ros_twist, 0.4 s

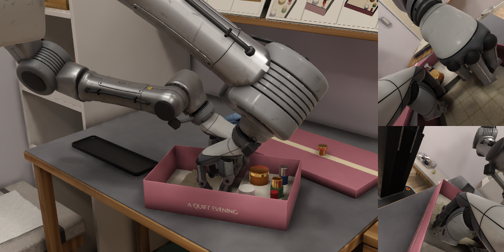R 418 -230 35, -1 1 -100, -29 96 1, 0, tips 17 43 133, 26 56 135, 6 56 134, -11 47 60. L 524 -182 35, 11 5 -99, -43 90 0, 0, tips 17 -42 133, 25 -58 135, 7 -57 134, -11 -47 60. Base. Camera -318 -883 595, 66 65 -37, 69 -72 -3

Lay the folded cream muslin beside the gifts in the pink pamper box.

right_twist: {linear: {x: 0.001, y: -0.004, z: -0.006}, angular: {x: 0.00, y: 0.00, z: 0.00}}
right_gripper: {position: 0.000}
right_thumb: {thumb_x: 0.000, thumb_y: 0.000, thumb_z: 0.000}
right_index: {index_x: 0.000, index_y: 0.000, index_z: 0.000}
right_middle: {middle_x: 0.000, middle_y: 0.000, middle_z: 0.000}
right_ring: {ring_x: 0.000, ring_y: 0.000, ring_z: 0.000}
left_twist: {linear: {x: 0.000, y: -0.004, z: -0.006}, angular: {x: 0.00, y: 0.00, z: 0.00}}
left_gripper: {position: 0.000}
left_thumb: {thumb_x: 0.000, thumb_y: 0.000, thumb_z: 0.000}
left_index: {index_x: 0.000, index_y: 0.000, index_z: 0.000}
left_middle: {middle_x: 0.000, middle_y: 0.000, middle_z: 0.000}
left_ring: {ring_x: 0.000, ring_y: 0.000, ring_z: 0.000}
cmd_vel: {linear: {x: 0.000, y: 0.000}, angular: {z: 0.000}}
